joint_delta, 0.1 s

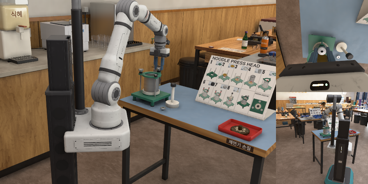R joints -52 20 96 0 64 -2, 382 411 194, 0 0 -100, 81 -59 0, 28. Torso joints 392. Base. Camera 49 -1415 656, 11 94 -32, 99 -11 3

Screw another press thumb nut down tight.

R500500500500500813472 B500500500
